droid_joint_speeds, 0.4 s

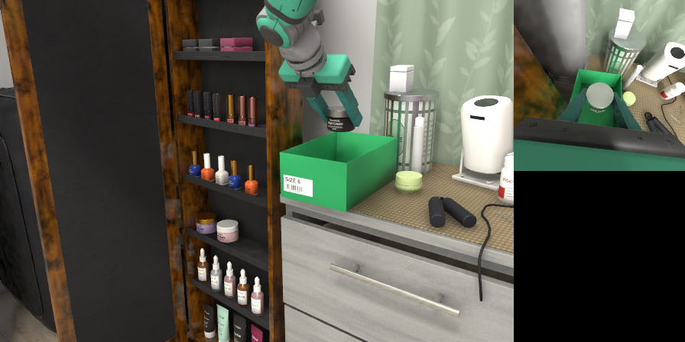R joints 71 77 -124 110 14 -41 -102, 671 -144 748, 70 3 -71, 5 -100 0, 57. Camera -110 -629 923, 70 65 -30, 67 -74 -4

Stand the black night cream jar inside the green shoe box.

[-0.19, -0.24, -0.02, -0.47, -0.12, 0.19, 0.01, 0.63]
